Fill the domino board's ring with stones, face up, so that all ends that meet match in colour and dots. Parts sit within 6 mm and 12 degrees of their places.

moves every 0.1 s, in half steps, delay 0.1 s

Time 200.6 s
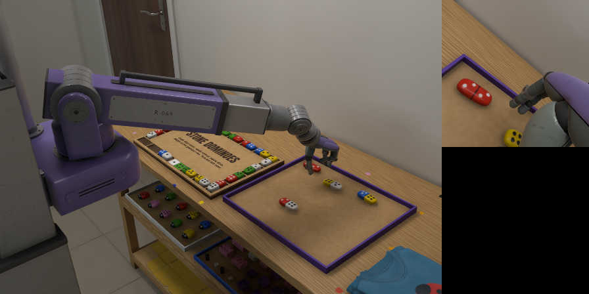C530 R564705573500600500580500560055t515512622i524582623m506583623r491531579l482532570e518647549

R533506472498486499500
R517502486
hold
hold
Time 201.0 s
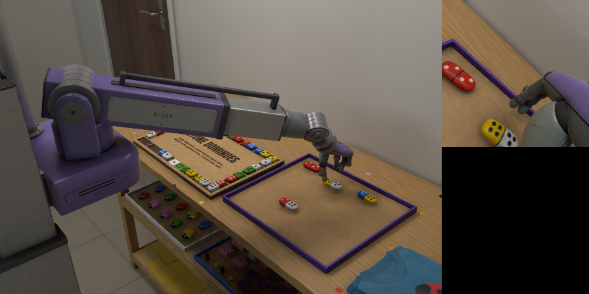C530 R570706568500600500574500567055t515512622i524582623m506583623r491531579l482532570e528649542

hold
hold
hold
R497500501
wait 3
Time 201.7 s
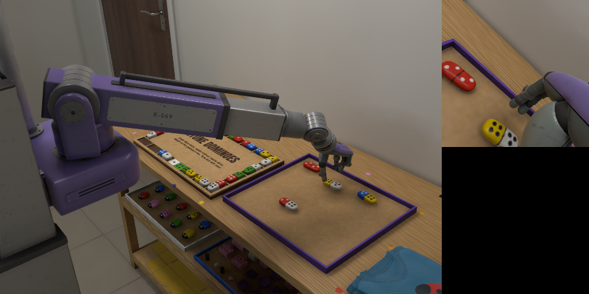C530 R570706568500600500574500567055t515512622i524582623m506583623r491531579l482532570e528649542

R499508497t500503500i500501500m500497500
R499518497t500507500i500498500m500493500
R499528497t500510500i500494500m500490500
R500530500t500510500i500493500m500489500
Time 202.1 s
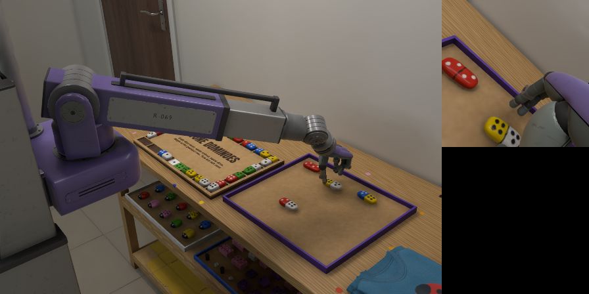C530 R570709568500600500574500567049t515517622i524582623m506578623r491531579l482532570e528651542

R500526500i500494500m500489500
R498520499i500496500m500495500
R498512499t500503500i500494500m500495500
Rt500503500i500492500
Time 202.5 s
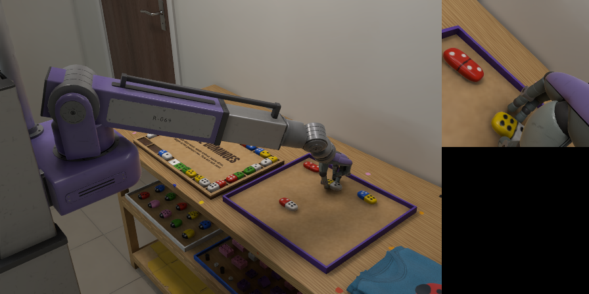C530 R570715568500600500574500567031t515525622i524574623m506567623r491531579l482532570e528656542

Rt500501500i500491500m500499500
Rt501504499i500495499m500498499r500500499
Rt501509497i500496498m500496498r500499496l501500497
Rt501512496i499495498m500494497l501499496
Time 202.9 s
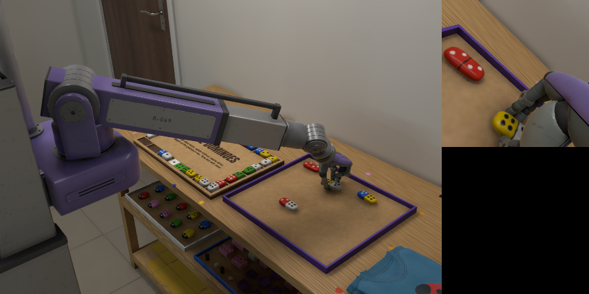C530 R570715568500600500574500567026t515525622i524567623m506566623r491531578l482532570e528656542

Rr500499496l502499496
R499494497t501512497i499493499m499492498r500499496l501499496
R499486497r500499496l501499496
R495470502500498500500r500499496l501499496
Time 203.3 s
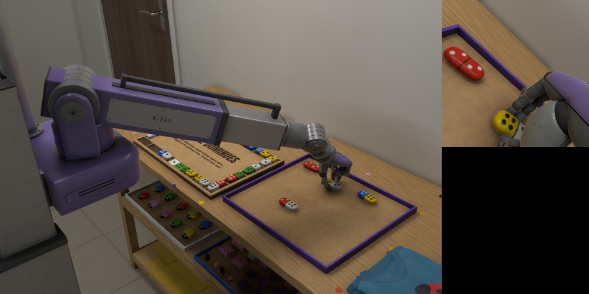C530 R570714568500600500574500567024t515527622i523566623m506565623r492530574l483531565e528656542

R487450507500492500500m500493498r500499496l501500496
R469438515502482501500i500495499m500494498r500499496l501500497
R447438526502470501500r500499496l500500497
R424454539500458500500t500513497r500499496
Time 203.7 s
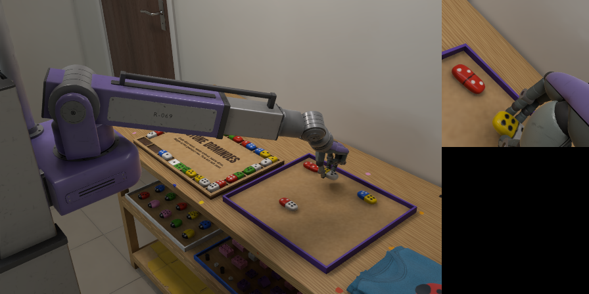C530 R565704570500600500568500573024t515526622i524566623m506565623r492529569l484530560e526648542

R403474550500444500500
R386490559502436501500r500500496l500501499
R380498562502432501500
R381500565502430501500
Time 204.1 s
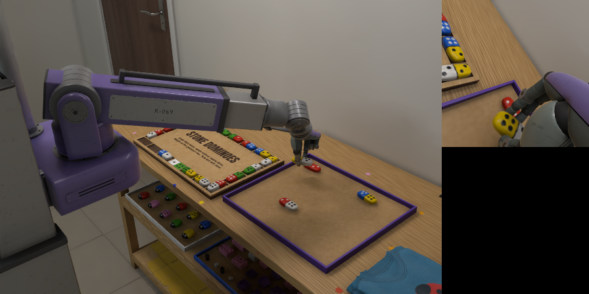C530 R545699581501600500534500594024t515526622i524566623m506565623r492528566l483531557e516643546

R378500566501428503500
R379500564501430503500i499495499m500493497r500501497
R377500563501430503500
R377500563501430503500
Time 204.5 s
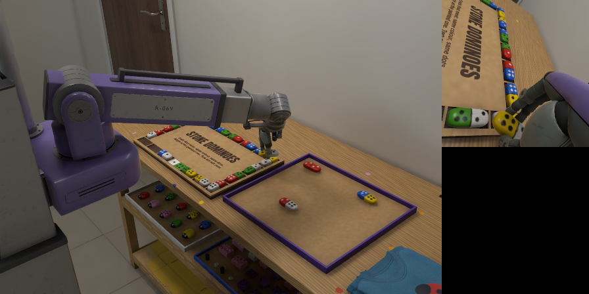C530 R520699594501600500484500599024t515526622i524566623m506565623r492529564l483531557e506642557

R379500564501430503500
R379500564502430501500
R377498563502428501500
R377498563501428503500
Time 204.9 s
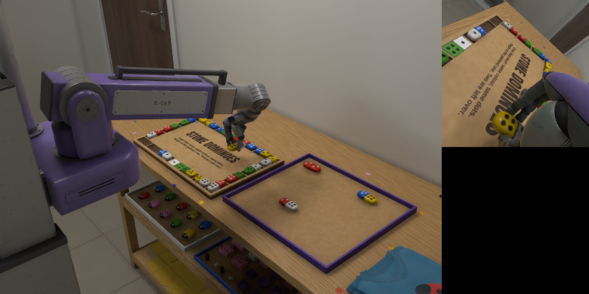C530 R495699607501600500439501579024t515526622i524566623m507565623r492529564l483531557e495642572

R379500564499430502500
R379500564499432502500
R379500564501430503500
R380504562501430503500
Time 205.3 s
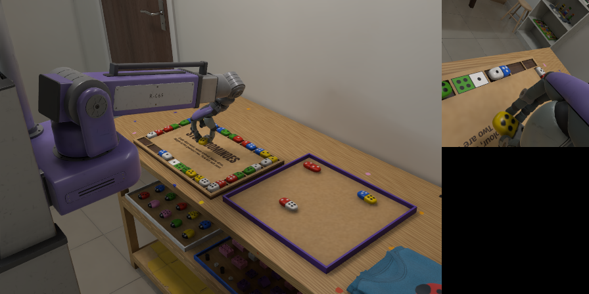C530 R469699621501600499408501540024t515526622i524566623m507565623r492529564l483531557e481642593

R380508562501430503500
R379510564501430503500
R379514564501430503500
R380516562501432503500
